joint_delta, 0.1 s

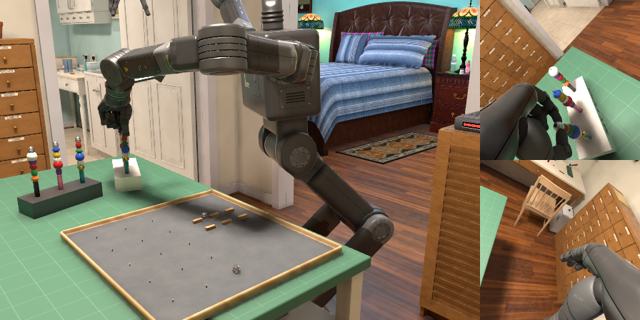R joints 3 128 31 91 120 -77 21, 417 -370 478, 0 0 -100, 100 0 0, 96, tips 15 -12 123, 21 106 124, 4 106 125, -13 107 122, -28 104 102. L joints 106 45 -106 99 117 -49 -35, 478 110 142, 0 1 -100, -20 98 1, 2, tips 18 -34 106, 19 -57 108, 7 -45 63, -10 -42 56, -22 -42 51. Torso joints 257. Base. Camera 479 1350 423, -24 -93 -28, -97 26 -1

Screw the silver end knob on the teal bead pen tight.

R500500500501500501500500 L439447573387597336217498t500496498i501504498m500500500r500500500l500500500 B500500500
